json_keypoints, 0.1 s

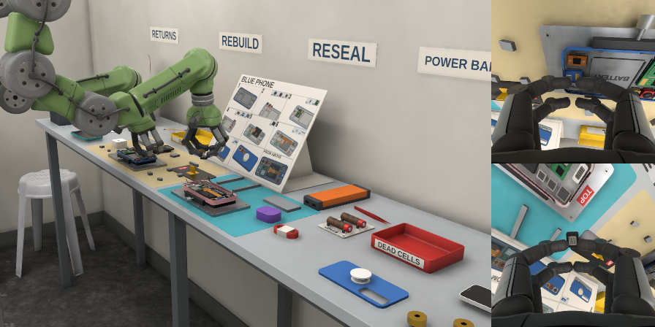R 494 -183 84, 11 9 -99, -64 77 0, 11, tips 18 -13 131, 18 14 131, -18 7 129, -18 -8 129. L 451 76 25, 24 -10 -96, 1 99 -10, 4, tips 18 10 127, 18 -10 127, -18 -11 130, -18 11 130. Base. Camera -260 -1421 485, 56 78 -28, 81 -58 0
{"right": {"points": [480.5, -193.5, 202.6, 503.8, -194.9, 83.9, 484.2, -171.1, 83.8], "thumb": [18.1, -13.4, 131.4], "index": [18.4, 13.5, 131.3], "middle": [-18.4, 7.2, 129.2], "ring": [-18.4, -8.4, 128.5]}, "left": {"points": [421.5, 87.8, 141.0, 451.0, 87.7, 24.1, 450.7, 63.9, 26.4], "thumb": [18.4, 10.1, 127.1], "index": [18.4, -9.7, 126.6], "middle": [-18.4, -11.3, 130.4], "ring": [-18.4, 11.3, 130.3]}, "base": [0.0, 0.0, 0.000]}

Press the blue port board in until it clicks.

{"right": {"points": [482.5, -193.7, 202.0, 502.0, -190.9, 83.2, 489.3, -175.4, 83.2], "thumb": [18.1, -9.4, 129.2], "index": [16.4, 8.5, 128.3], "middle": [-18.4, 6.6, 128.5], "ring": [-18.4, -8.4, 128.4]}, "left": {"points": [419.5, 88.0, 130.8, 449.0, 91.8, 13.5, 448.6, 60.4, 16.6], "thumb": [18.4, 13.2, 131.1], "index": [18.4, -14.6, 131.6], "middle": [-18.4, -11.3, 129.4], "ring": [-18.4, 12.3, 130.3]}, "base": [0.1, -0.1, 0.000]}
